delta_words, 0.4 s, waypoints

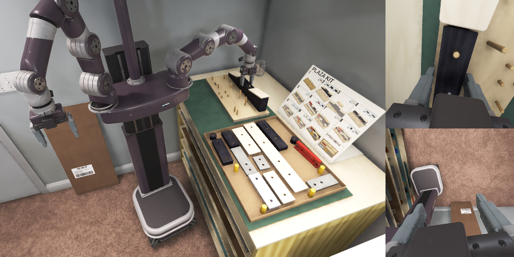R -483 567 602, 0 100 0, -88 0 -47, 94. L 342 820 1378, 1 100 0, -96 0 -29, 55. Base. Camera 919, -1 66 75, 100 2 0

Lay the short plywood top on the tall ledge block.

R right 0 tipaway 0 L up 42 tipaway 0 B500500500
